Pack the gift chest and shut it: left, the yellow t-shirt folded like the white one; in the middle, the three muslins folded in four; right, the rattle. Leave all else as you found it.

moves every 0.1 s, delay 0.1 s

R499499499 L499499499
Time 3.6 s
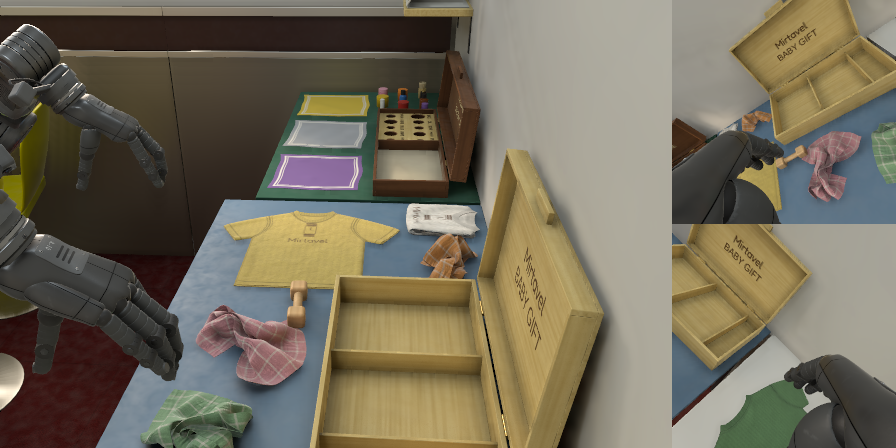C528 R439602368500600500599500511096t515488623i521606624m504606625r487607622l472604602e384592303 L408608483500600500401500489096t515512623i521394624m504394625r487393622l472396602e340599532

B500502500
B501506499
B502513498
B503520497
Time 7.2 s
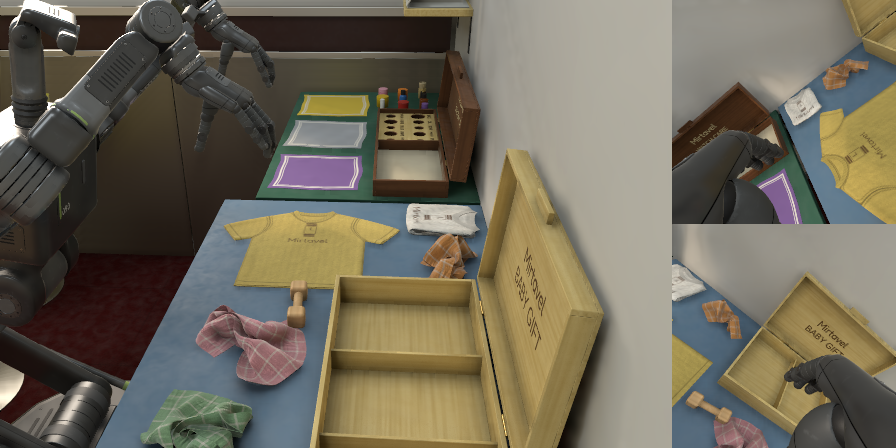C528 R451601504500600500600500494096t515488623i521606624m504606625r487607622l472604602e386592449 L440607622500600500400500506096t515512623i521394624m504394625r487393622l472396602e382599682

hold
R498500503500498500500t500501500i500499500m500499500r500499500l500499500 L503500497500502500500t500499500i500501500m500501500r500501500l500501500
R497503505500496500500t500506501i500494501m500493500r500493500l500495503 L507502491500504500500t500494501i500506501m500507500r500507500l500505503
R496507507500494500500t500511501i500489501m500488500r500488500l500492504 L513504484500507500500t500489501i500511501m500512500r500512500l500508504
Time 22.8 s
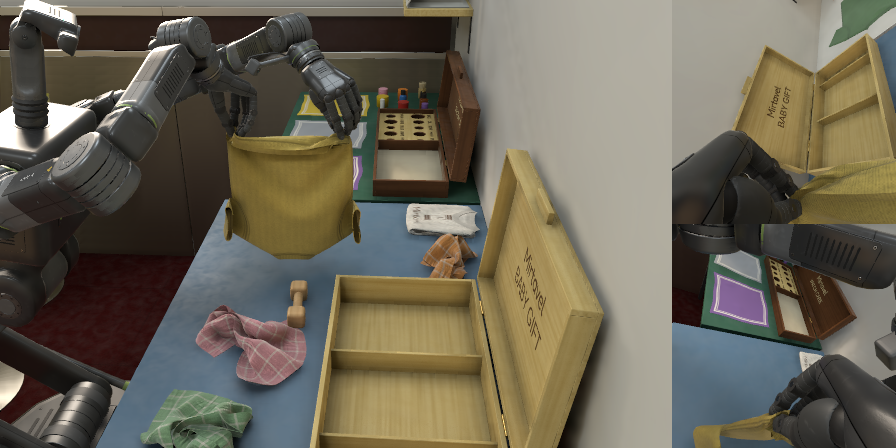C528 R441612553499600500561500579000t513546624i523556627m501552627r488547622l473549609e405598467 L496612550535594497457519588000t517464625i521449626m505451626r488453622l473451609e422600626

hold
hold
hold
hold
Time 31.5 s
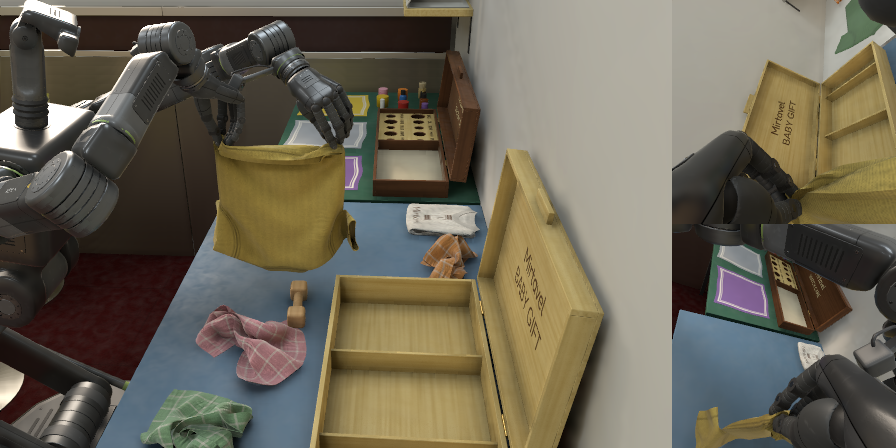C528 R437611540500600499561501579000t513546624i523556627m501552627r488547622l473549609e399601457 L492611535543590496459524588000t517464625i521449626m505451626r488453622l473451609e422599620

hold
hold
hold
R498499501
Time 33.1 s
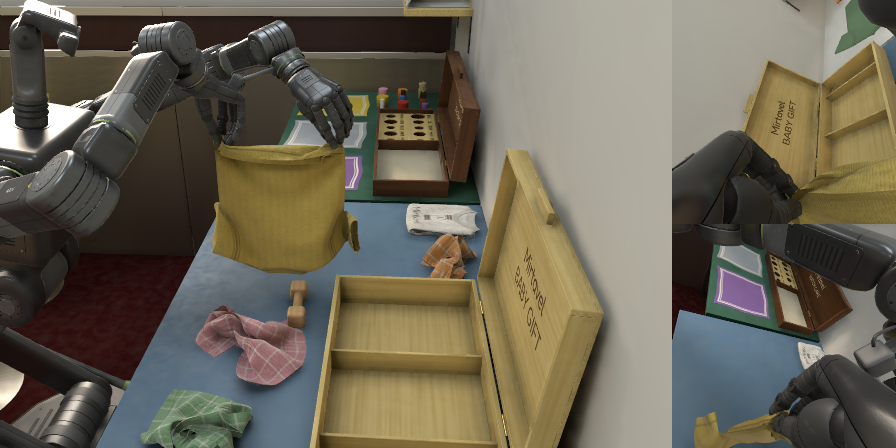C528 R437611540500600499561501579000t513546624i523556627m501552627r488547622l473549609e399600457 L492611536543590496459524588000t517464625i521449626m505451626r488453622l473451609e422599620

hold
hold
hold
hold
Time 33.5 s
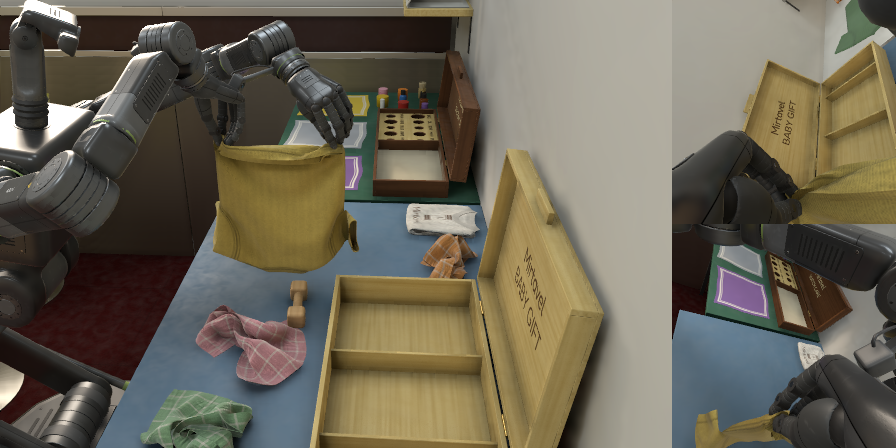C528 R437611540500600499561501579000t513546624i523556627m501552627r488547622l473549609e399600457 L492611536543590496459524588000t517464625i521449626m505451626r488453622l473451609e422599620

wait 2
L499499502
R498502503 L499501503
R498505506 L500504506
R499509509501500500500 L500508509500499501500e500502508
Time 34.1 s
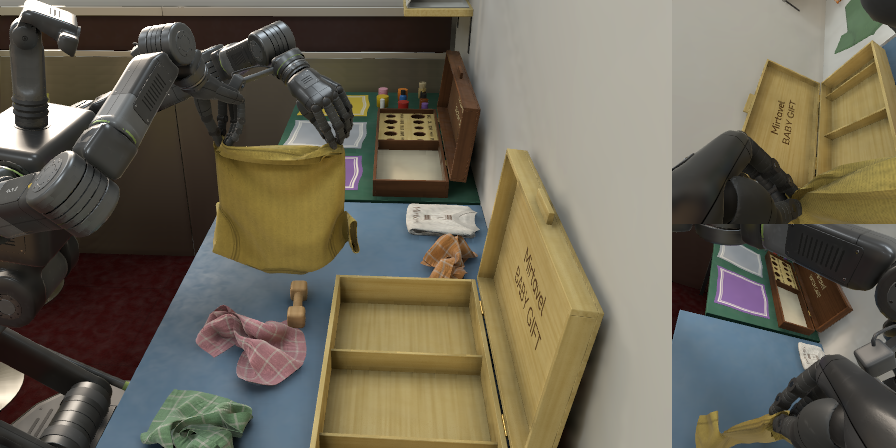C528 R437612541500600499561501579000t513546624i523556627m501552627r488547622l473549609e399601457 L492612536543590496459524588000t517464625i521449626m505451626r488453622l473451609e422599621

R499511512 L500511513
R499513516 L500512517500500502500
R499514520 L500514520500500503500
R500513522 L501512522500500503500
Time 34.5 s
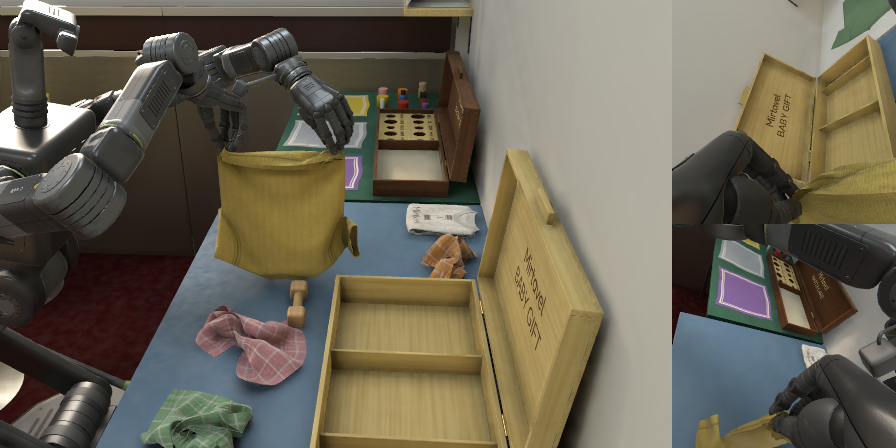C528 R437618547500600500561500579000t513546624i523556627m501552627r488547622l473549609e402602460 L492618543541591496458522588000t517464625i521449626m505451626r488453622l473451609e422602628

R499511524 L501511523500500504500
R499510524e508498514 L501510524501500505500
R500511524 L501510524501500505500
R501511522 L502511523500500504500e499505513
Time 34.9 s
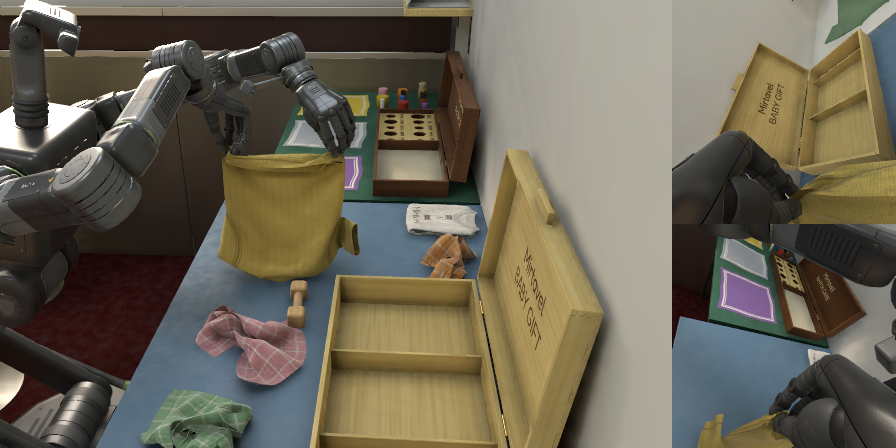C528 R438623556500600500561500579000t513546624i523556627m501552627r488547622l473549609e405602464 L493622552535593497457519588000t517464625i521449626m505451626r488453622l473451609e422605633

R502513521 L502512521500500504500e499506512
R503514520 L504514520501500504500
R504516519 L506516519501500504500
R506515519 L507514519500500504500
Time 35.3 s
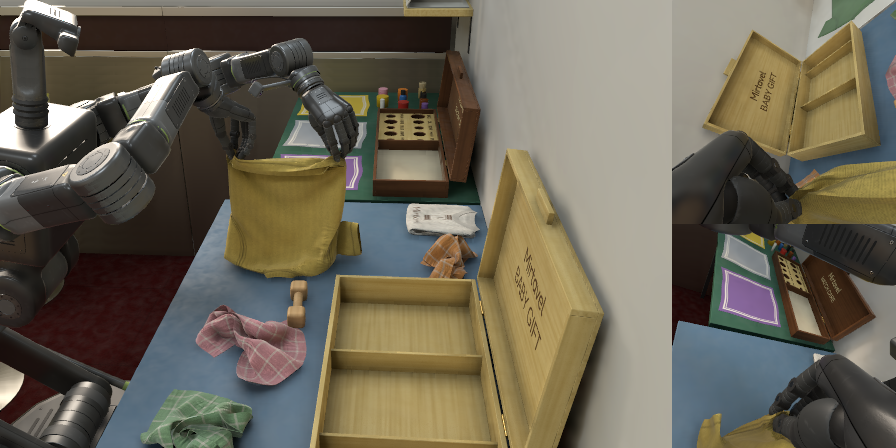C528 R440629566500600500561500579000t513546624i523556627m501552627r488547622l473549609e409603472 L495629561529596498455516588000t517464625i521449626m505451626r488453622l473451609e421609639

R506516519 L507516519500500504500
R506516518 L507516519500500504500
R506516517 L507516517500500504500
R506516517499500500500 L507515517500500504500
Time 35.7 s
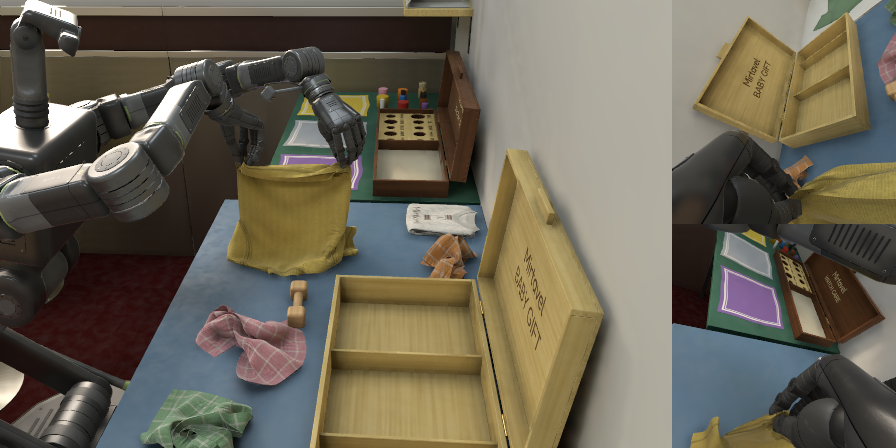C528 R442636573500600500561500579000t513546624i523556627m501552627r488547622l473549609e412605477 L497636569524597497455514588000t517464625i521449626m505451626r488453622l473451609e422613641

R507516517 L508516517499500504500
R507516517499500500500 L508516518498500504500
R508516516498500500500 L508516517497501504500
R507514515498500500500 L508513514497501503500
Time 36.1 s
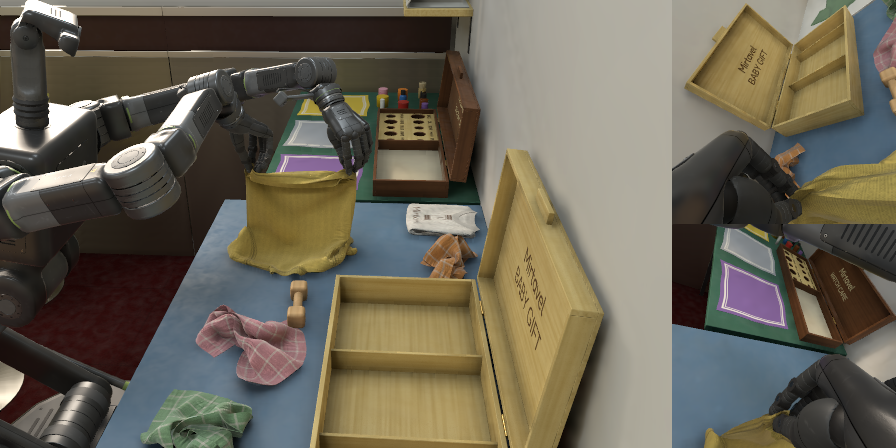C528 R446643580499600498561502579000t513546624i523556627m501552627r488547622l473549609e415608484 L501643576518598495454513588000t517464625i521449626m505451626r488453622l473451609e422618643

R506512512498500500500 L507512511497500503500
R504508508 L504508507498500502500e501504498
R502505504 L502505505499500501500
R500502502
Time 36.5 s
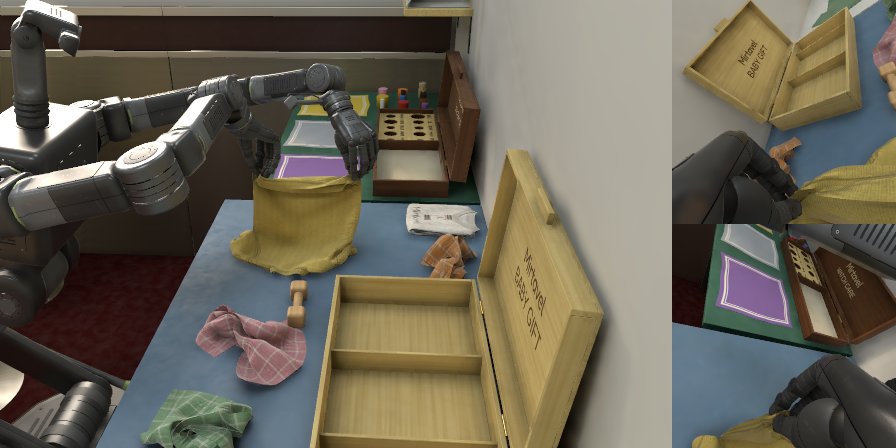C528 R449648585499600496561504579000t513546624i523556627m501552627r488547622l473549609e417610491 L504648581514599491454514588000t517464625i521449626m505451626r488453622l473451609e422621644

L500500500
hold
hold
hold
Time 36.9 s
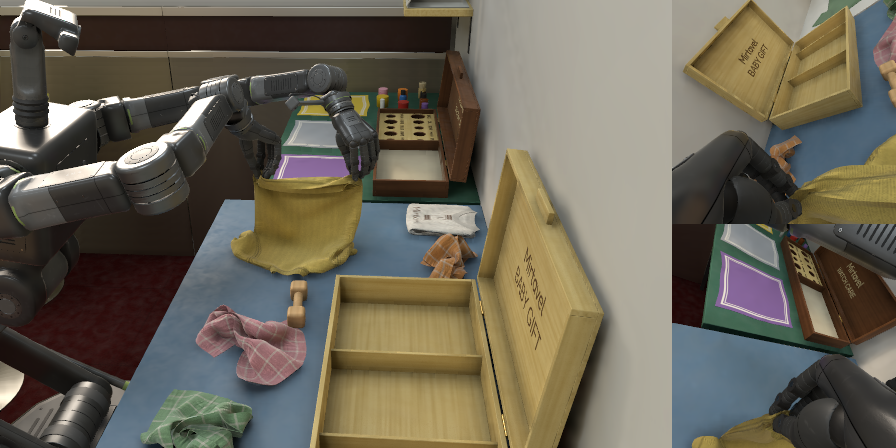C528 R449649586499600496561504579000t513546624i523556627m501552627r488547622l473549609e417610492 L504649581514599491454514588000t517464625i521449626m505451626r488453622l473451609e422622643

L498498499500500500500
R498498498 L498498498
R498498497 L498498497
L498498497
hold
R499499499
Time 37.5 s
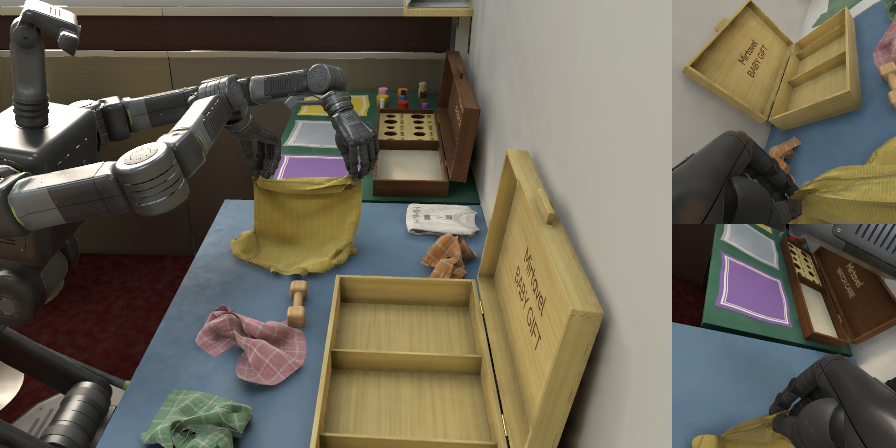C528 R449649585499600496561504579000t513546624i523556627m501552627r488547622l473549609e417610491 L504648581514599491454514588000t517464625i521449626m505451626r488453622l473451609e422622643

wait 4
R498499498 L498499498 B500501500
R498499496 L498499497 B500502500
R498499495 L499499495 B500504500
R498499494 L499498494 B500506499
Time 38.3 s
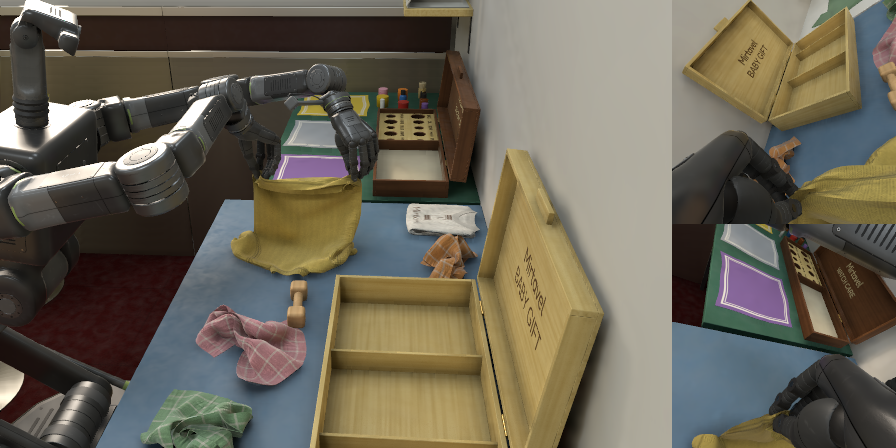C528 R449649585499600496561504579000t513546624i523556627m501552627r488547622l473549609e417610491 L503648580514599491454514588000t517464625i521449626m505451626r488453622l473451609e423622644

R498498493 L498498493 B500508499
R498498491 L498498492 B500509499
R498499490 L498499490 B500510500
R498499489 L498499489 B500511499
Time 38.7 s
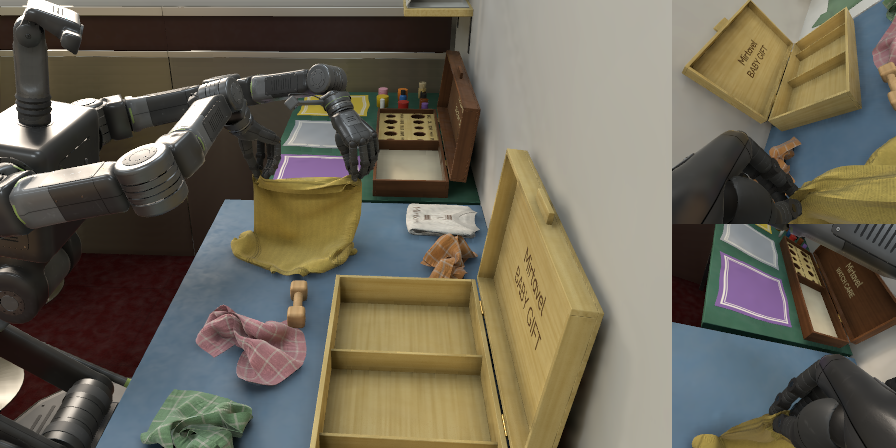C528 R449648585499600496561504579000t513546624i523556627m501552627r488547622l473549609e417610491 L504648580513599491454514588000t517464625i521449626m505451626r488453622l473451609e423621645

R498499487 L497499488 B500513499
R497499486 L497499487 B500514499
R497499486 L497499486 B500514499
R497499485 L497498486500499500500 B500515499
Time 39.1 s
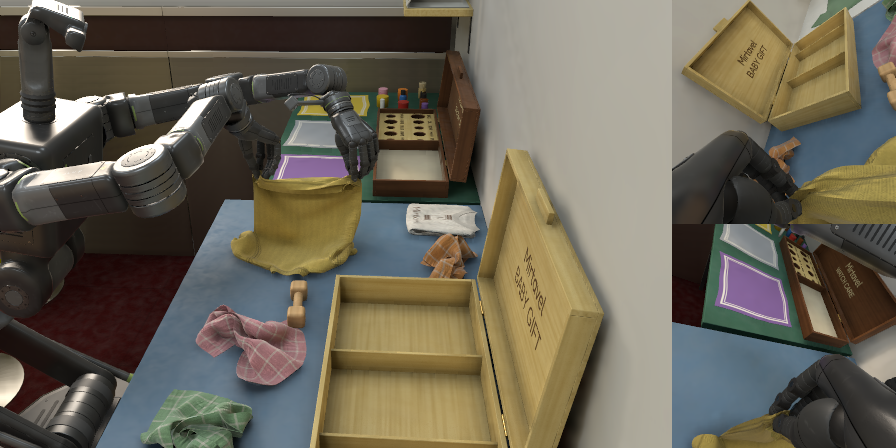C528 R449649585499600496561504579000t513546624i523556627m501552627r488547622l473549609e416611492 L503648581513599491455514588000t517464625i521449626m505451626r488453622l473451609e425621648

R498499484 L497498485 B500516499
R498499484499499500500 L498498484 B501516498
R497499485 L498499485 B501516498
R497499484 L498499484e502496489 B500517499
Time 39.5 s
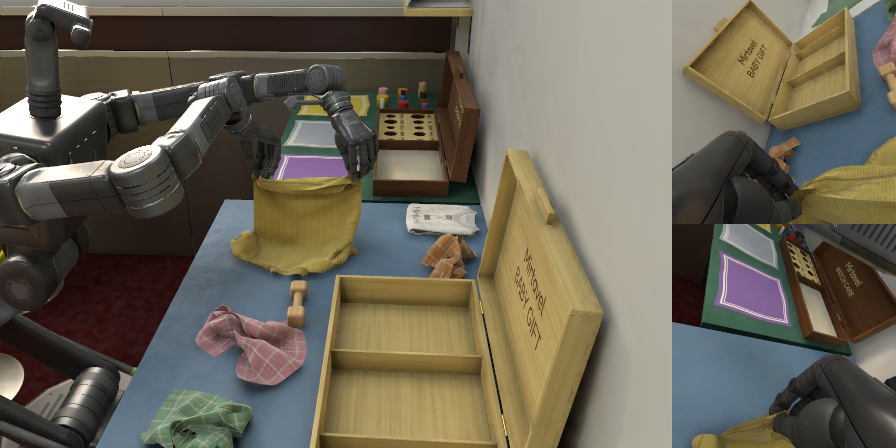C528 R449648585499600495561504579000t513546624i523556627m501552627r488547622l473549609e414612492 L504648580513599491454514588000t517464625i521449626m505451626r488453622l473451609e427621651

R497499484 L497499484 B500517499
R497498485e494501486 L496497486 B500516499
R497498485e493500485 L497499485 B500516499
R497499484e493501485 L498500485 B500515499
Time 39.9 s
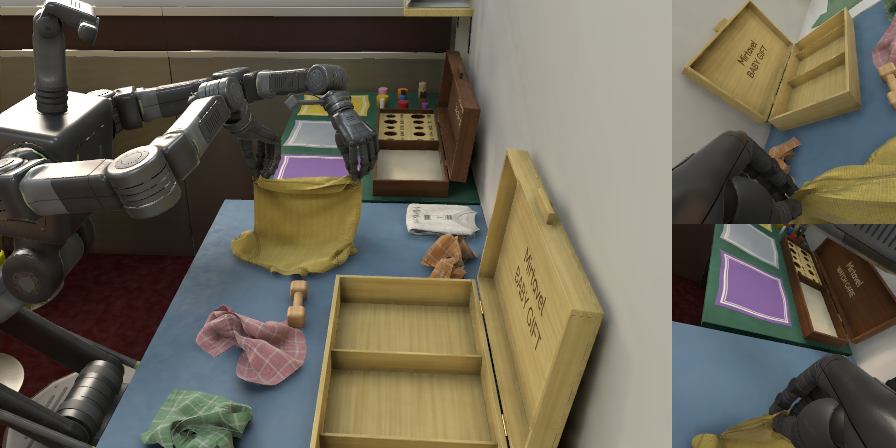C528 R449648585499600495561504579000t513546624i523556627m501552627r488547622l473549609e413612493 L503648581513599491454514588000t517464625i521449626m505451626r488453622l473451609e428619653

R497500486 L497500486500499500500 B500515498
R498499487 L498498488 B500514499
R498499487 L497498488 B500513499
R498499489500499500500 L497498489 B500512499
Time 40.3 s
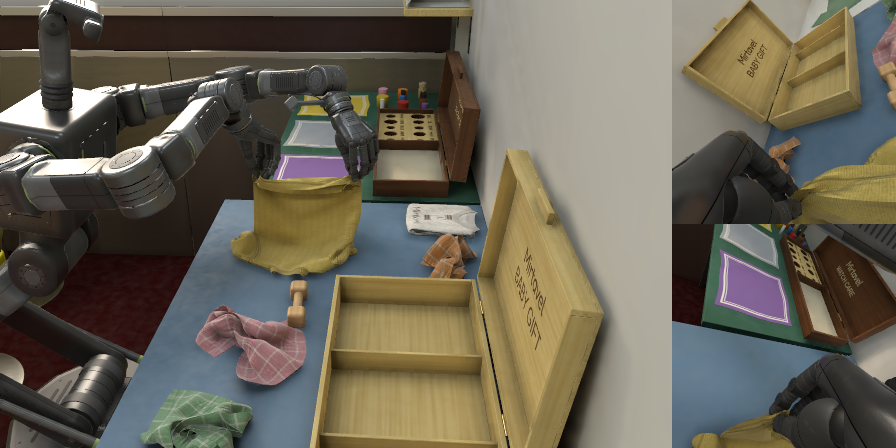C528 R449648585499600495562504579000t513546624i523556627m501552627r488547622l473549609e410613494 L503648581513599491454514588000t517464625i521449626m505451626r488453622l473451609e430619656

R498499489 L498499489 B501511499
R497499491 L498499491 B501510499
R498499492 L498499492 B500508499
R498499494 L498499495 B500506499
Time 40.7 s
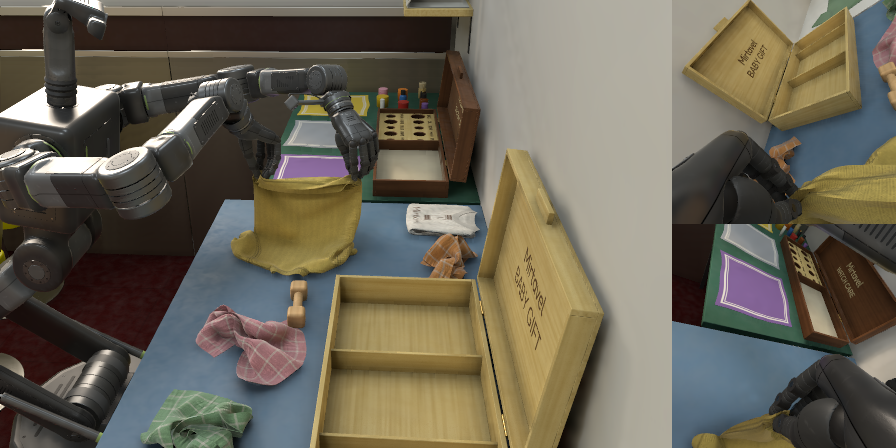C528 R449649585499600495561504579000t513546624i523556627m501552627r488547622l473549609e408614495 L504648580513599491454514588000t517464625i521449626m505451626r488453622l473451609e431619657

R498498495 L498498496 B500505500
R499499496 L499498496 B500504500
L499499498
hold
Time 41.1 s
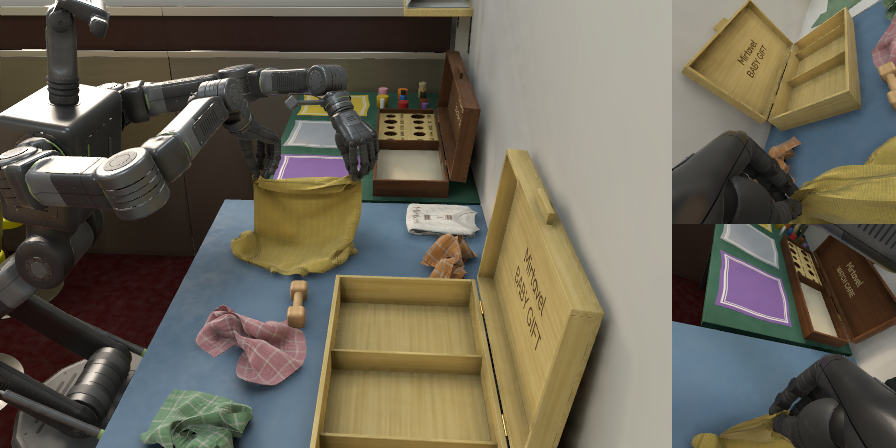C528 R449649585499600495561504579000t513546624i523556627m501552627r488547622l473549609e408614496 L504648580513599491454514588000t517464625i521449626m505451626r488453622l473451609e431619657

hold
hold
hold
hold
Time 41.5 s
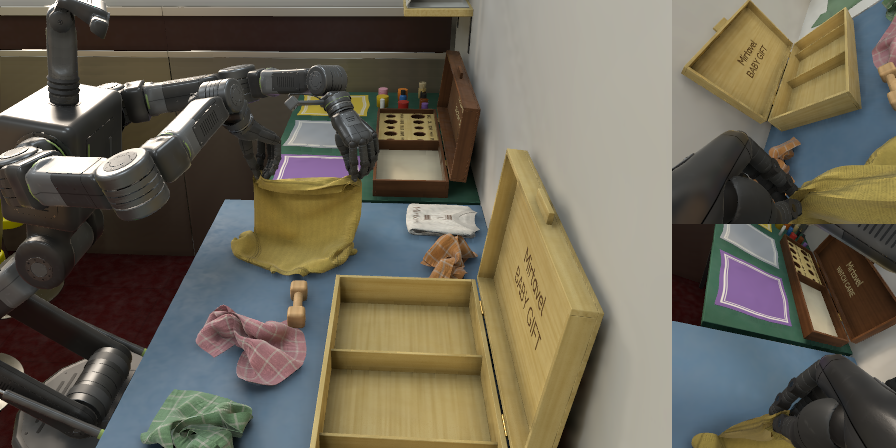C528 R449649585499600495561504579000t513546624i523556627m501552627r488547622l473549609e408614496 L503648580513599491454514588000t517464625i521449626m505451626r488453622l473451609e431619657

R499501503 L499501503499500501500
R499504505499500500500 L499504505
R500508509498500500500 L500508509498500502500
R500511512497500500500 L501511512496501504500
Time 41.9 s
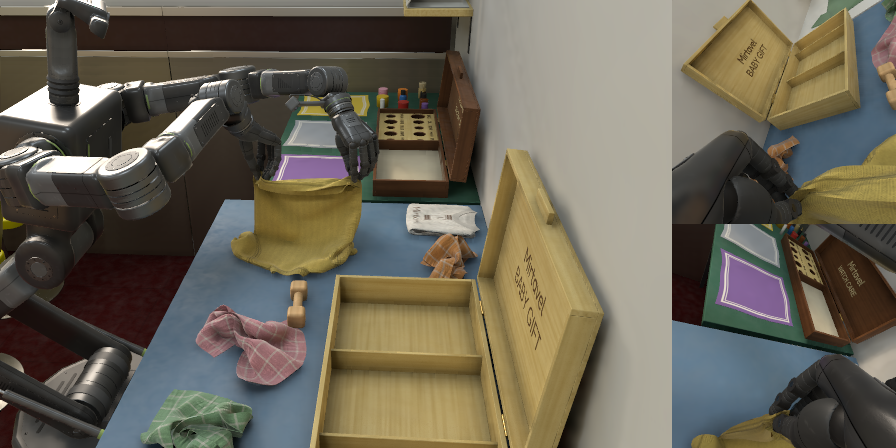C528 R449650586499600494561505579000t513546624i523556627m501552627r488547622l473549609e408614496 L503650581512599490454514588000t517464625i521449626m505451626r488453622l473451609e431620658

R500514516497500500500 L502514517495501505500
R501516517497500500500 L501517519495500505500
R500517519496500500500 L501517519495500505500
R500518519496500500500 L501518519495501505500
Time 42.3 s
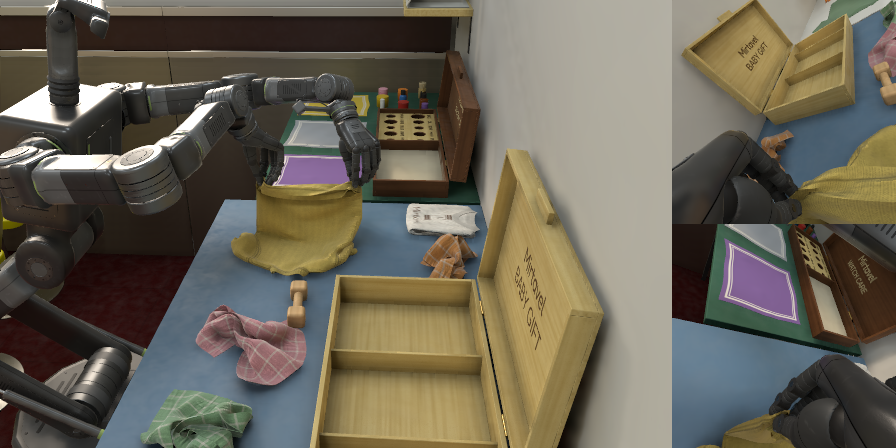C528 R450656592499599490561509579000t513546624i523556627m501552627r488547622l473549609e412615502 L504656588505598483454517587000t517464625i521449626m505451626r488453622l473451609e431625663

R500518519496500500500 L501518519495501504500
R500517518496500500500 L501518518495501503500
R500517518496500500500 L501517518495500503500
R500517518497500500500 L500517519494500503500
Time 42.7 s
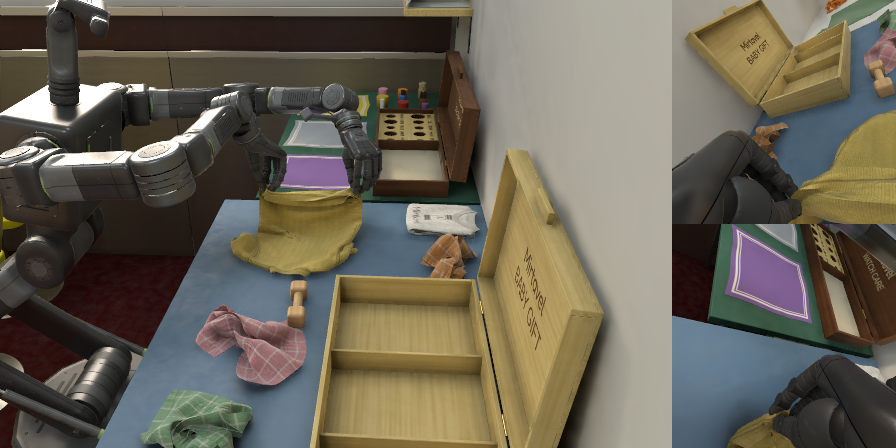C528 R450665601498598483561515578000t513546624i523556627m501552627r488547622l473549609e417617514 L505665596499597475453522586000t517464625i521449626m505451626r488453622l473451609e430634669

R500517519496500500500 L500517519494500501500
R500517519496500500500 L500517519494500500500
R500517519496500500500 L500517519495500501500e496513510
R500517518496500500500 L500517519495500501500e496512508
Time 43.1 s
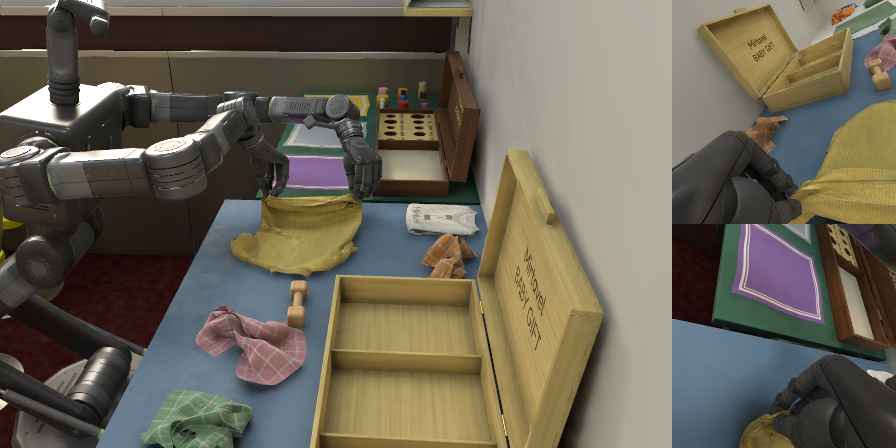C528 R451672608498597478561519577000t513546624i523556627m501552627r488547622l473549609e420619521 L505672603498594467453528584000t517464625i521449626m505451626r488453622l473451609e428640673

R500516518496500500500 L501517518494500500500e496514506
R500516518496500500500 L500517518494500500500
R500517519496500501500 L500517519494500501500
R500517518496500500500 L500516519495500501500
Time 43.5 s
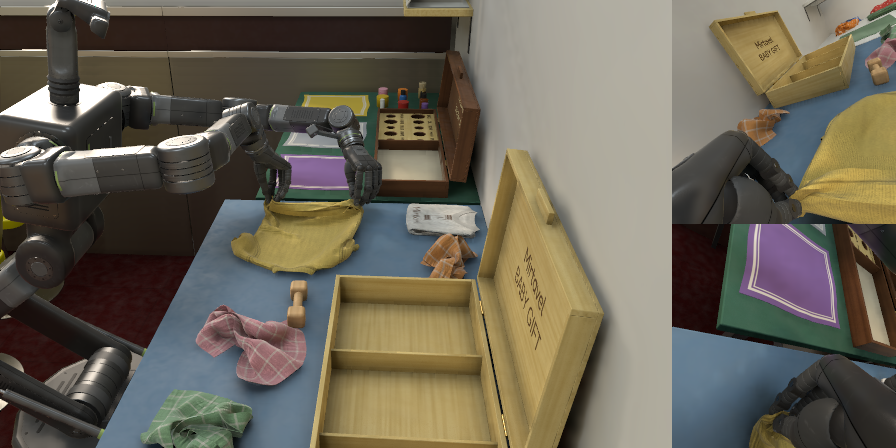C528 R451679616497596472561524576000t513546624i523556627m501552627r488547622l473549609e422621532 L506680611497591460453534581000t517464625i521449626m505451626r488453622l473451609e426646677

R500514516497500500500e502512523 L500514516495500500500
R500511513497500500500e501517520 L499511513496500500500
R500508510e501514516 L499509510497500500500
R499505506499500500500e500507511 L499504506498500500500
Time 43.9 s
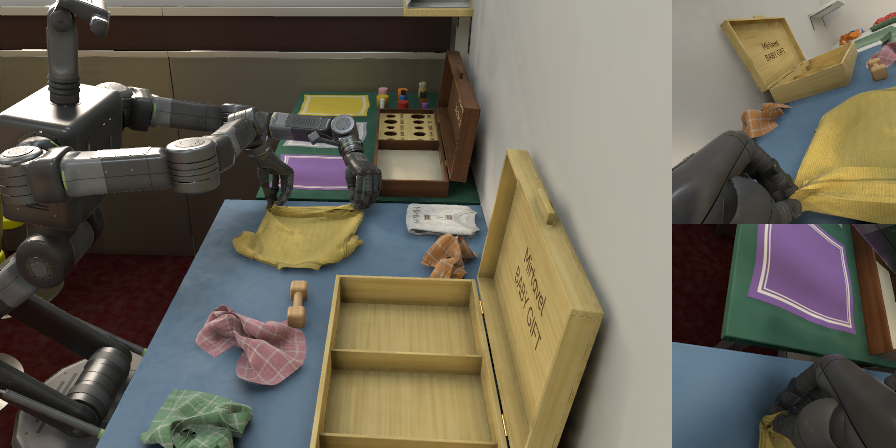C528 R451686622497594467561528574000t513546624i523556627m501552627r488547622l473549609e422626542 L506686618496588453453540579000t517464625i521449626m505451626r488453622l473451609e424651679

R499503502 L499503503
hold
hold
hold
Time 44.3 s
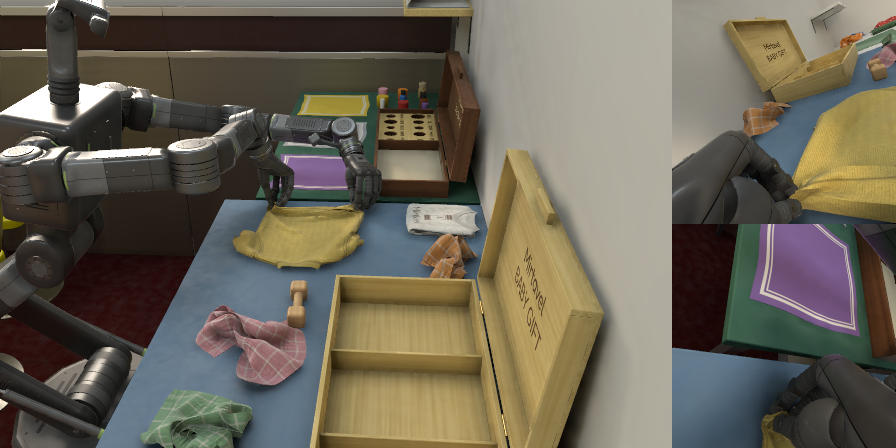C528 R452687624497594466561529574000t513546624i523556627m501552627r488547622l473549609e422627544 L506687619496588452453540578000t517464625i521449626m505451626r488453622l473451609e424652678

hold
hold
R499499500
L499499499
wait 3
R499499500t505526487i497482492m504490494r500502500l499502500 L499498500t502470486i498516492m500507495r500498500l499498500
Rt503507495i498495496m503500497r500507500l498509501 Lt500487494i500500499m499496498r500493500l498492501
R499498501t502484500i499512499m501508497r500517500l498519501 L499497501t498507499i499487500m499480502r499483501l499480501
R499498501t502475501i499512499m501514499r500518500l500520500 L498497501t497515500i497482500m500480500r500481500l500478500
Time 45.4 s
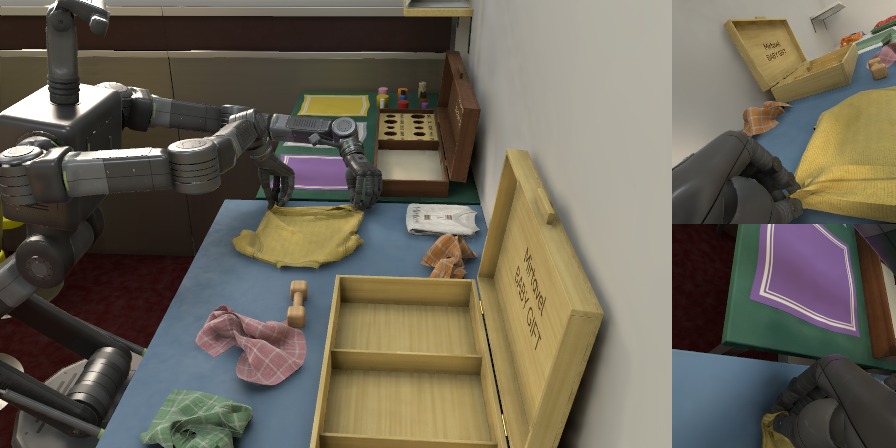C528 R452687624497594466561529574000t514546623i522559626m503555626r488552622l471555610e422627545 L507687620496588452453540578000t517462624i523447626m504447625r488448622l471445610e424652678

R500497501500500499500t501474501i499513499m501514499r500512500l501512499 L498496502t498519501i498483499m501484499r501488500l501486499
R500497502t500487501i500506500m501512501r500509500l501507499 L498497502t499510501m501494499r501492499l501494499
R500497502t500497500m500505500l501503499 L498497502t500503500i500497500r500495500
R500497501t500502500l501502500 L498497501t500499500
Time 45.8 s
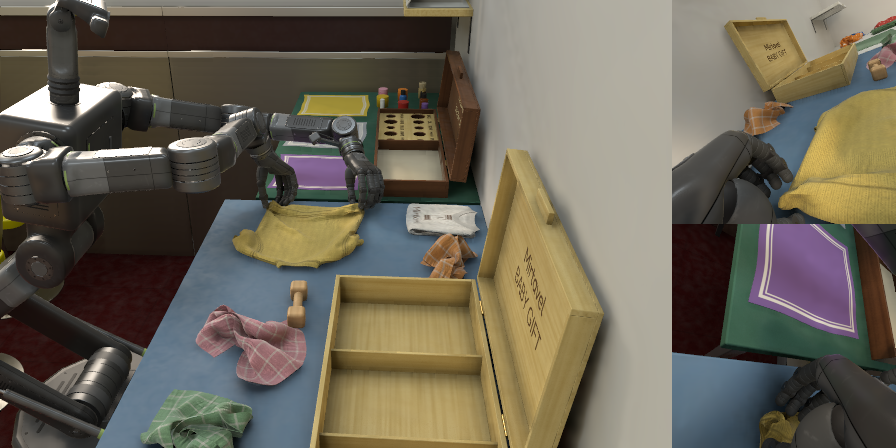C528 R452686625497594466561529574035t515521624i521571625m504570625r487569622l472572609e422627546 L506686621496588452453540578035t515478624i520429625m504428625r488431622l472427609e424651679

hold
R499498500 L498498500
hold
hold
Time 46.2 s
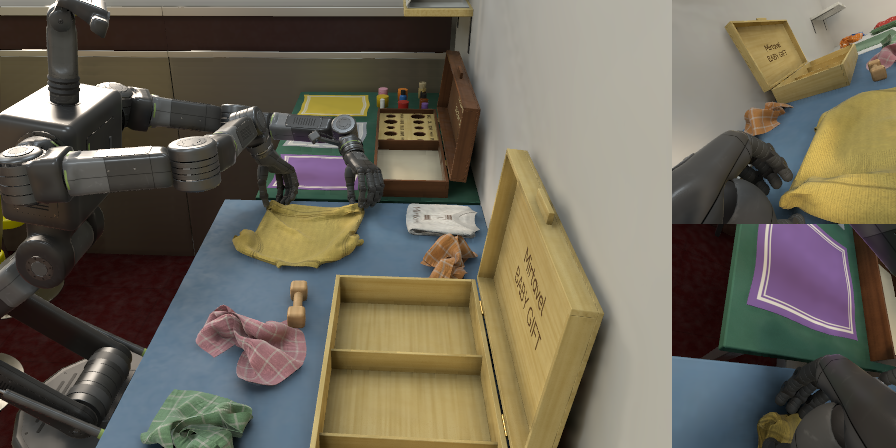C528 R452686625497594466561529574033t515523624i521571625m504571625r487571622l473573609e422627546 L506686621496588452453540578034t515477624i521429625m504429625r488429622l472427609e424651680

hold
R500495500501500499500t500497500i500503500m500503500r500503500l500503500 L499495501501500500500t500503500i500497500m500497500r500496500l500497500
R500491500503501499500t500493500i500506500m500507500r500507500l500507500 L499490502503500501500t500507500i500493500m500494500r500493500l500493500
R499484500506503499500i500506500 L499483503506499501500i500494500
R499479500508505498500 L498479504508498500500
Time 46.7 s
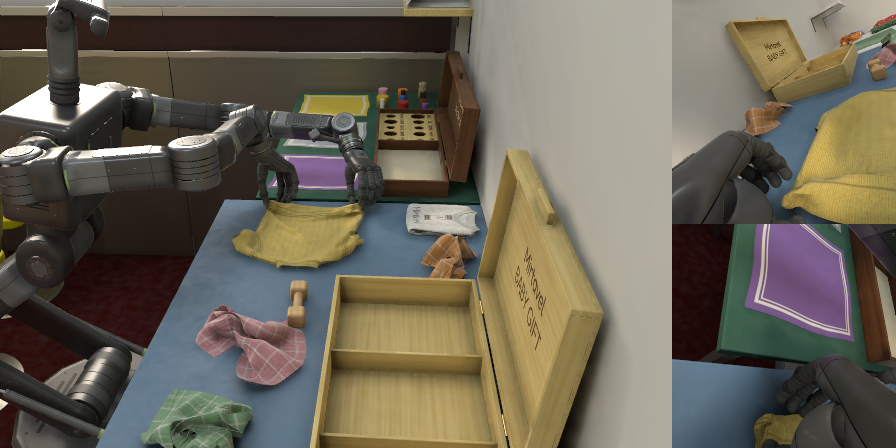C528 R452684626498595469562526574042t515518624i521576625m504576625r487576622l472578609e422626545 L506684622495589455452538579043t515482624i521424626m504424625r488424622l472421609e424649681

R499475499508506497500 L497475504509497500500
R499475498508507498500 L497473503509496500500
R499475497507507498500 L497474500509496501500
R498476495505508498500 L496476499508495501500e501479506
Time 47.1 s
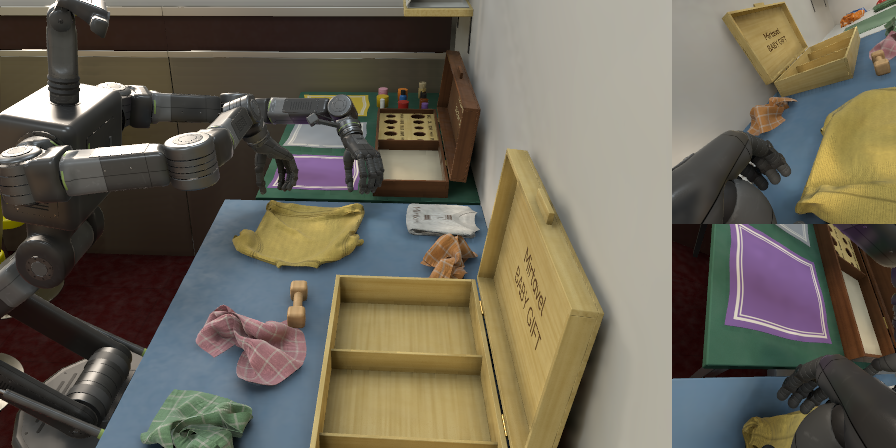C528 R452675626498598479568517571047t515516624i521578625m504578625r487578622l472580609e422623541 L506675624497594465449529581047t515484624i521422626m504423625r488422622l472420609e424643684

R498477491504508498500 L495477498507495501500e500479506
R497477488504508498500 L495477499507495501500
R496478485504508499500 L495477498507494501500
R495478482503508499500 L495477498506493501500
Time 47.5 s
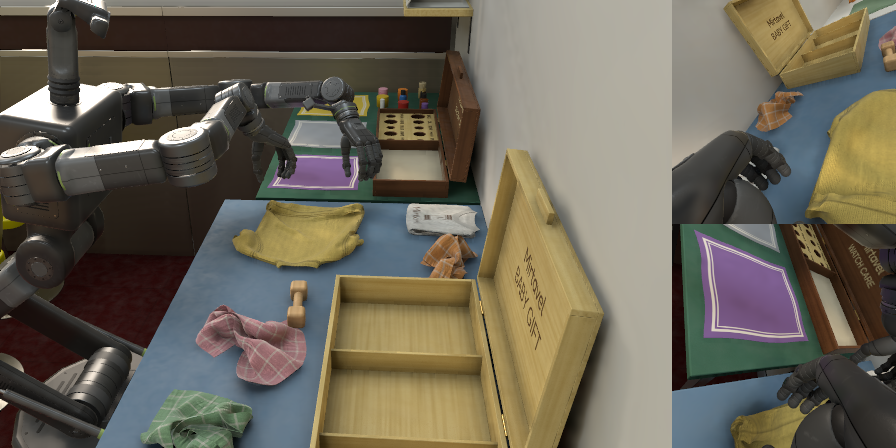C528 R452665623499599487577509563047t515516624i521578625m504578625r487578622l472580609e421617534 L504665624497597476442518579047t515484624i521422626m504423625r488422622l472420609e424633687

R495479479503509499500 L494478498506493501500
R494480476503509499500 L494479498506493500500
R494480473503509499500 L493480498506493500500
R493481470502509499500 L493480498505492501500
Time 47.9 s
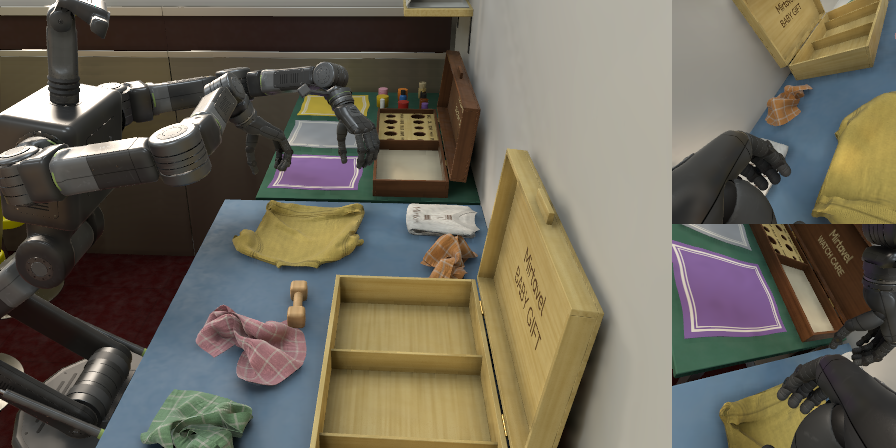C528 R450656614500600492585505553047t515516624i521578625m504578625r487578622l472580609e419613524 L503656624498599485433510574047t515484624i521422626m504423625r488422622l472420609e423626689

R493482467502509499500 L493481498505492501500
R492482464502509499500 L492482497505491500500
R491483460502509499500 L491483497505491500500
R491484458502510499500 L491483497504490501500e498482499
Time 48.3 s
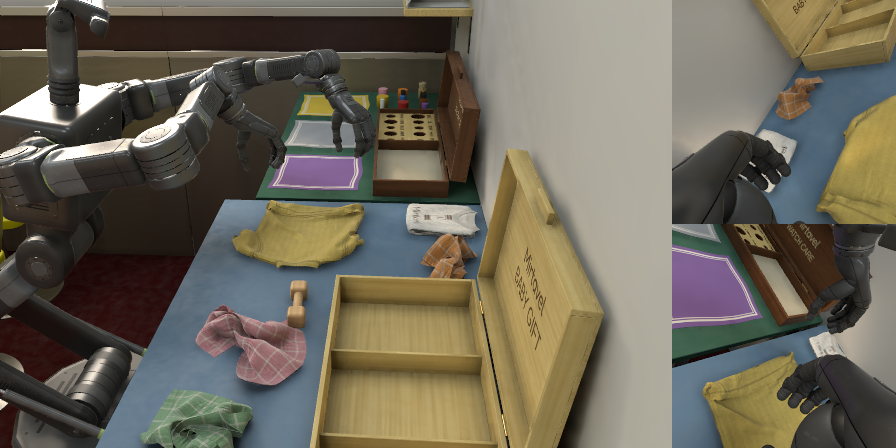C528 R448650602500600495591502542047t515516624i521578625m504578625r487578622l472580609e416611515 L500650624499600491426505567047t515484624i521422626m504423625r488422622l472420609e422621689

R490486456502510500500 L491485497504490501500
R490486454501510500500 L491486496504490500500
R490487450501510500500 L490487496503489500500
R489489449501510500500 L490488496502489500500
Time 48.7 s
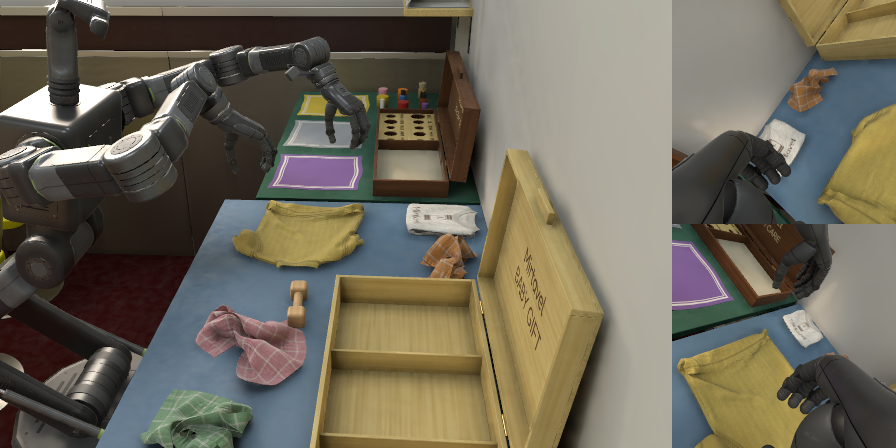C528 R444643581501600498596500527047t515516624i521578625m504578625r487578622l472580609e406609496 L496644623499600497416501554047t515484624i521422626m504423625r488422622l472420609e421613689

R489491452501509501500 L491490497502489499500
R491492458500508501500 L492492497502491499500
R493495468500506500500 L493494497501493500500
R495497479500504500500 L495497498500496500500
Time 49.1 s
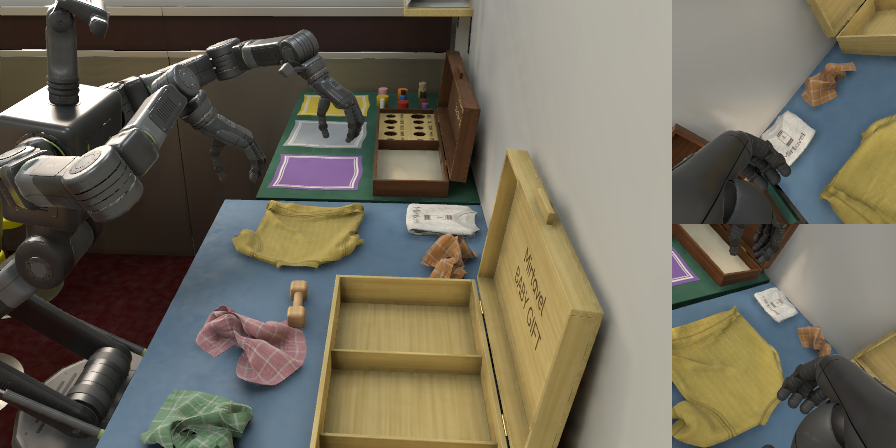C528 R440640562500600499599500514047t515516624i521578625m504578625r487578622l472580609e396610483 L493640622500600500409500541047t515484624i521422626m504423625r488422622l472420609e420610689

R497498490 L497498499500498500500
hold
hold
hold
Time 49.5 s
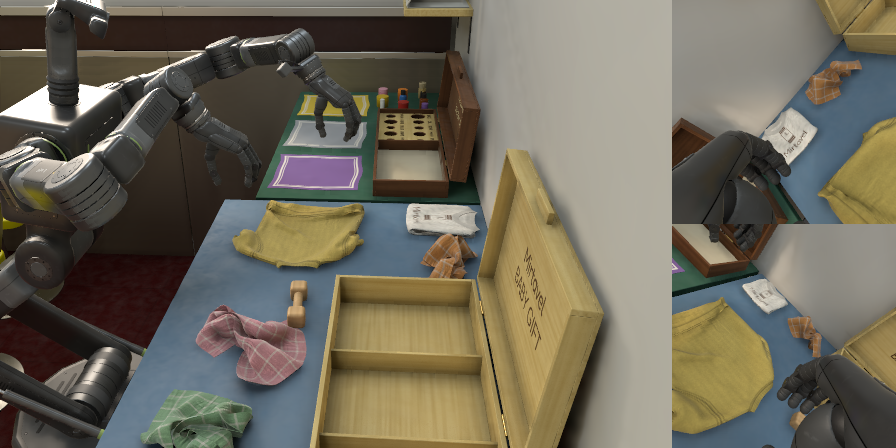C528 R439640558500600500599500512047t515516624i521578625m504578625r487578622l472580609e394611481 L492640621500600500407500538047t515484624i521422626m504423625r488422622l472420609e420609689

R499499500500501500500
R499499500
R499499500500500500500 L499499501
hold
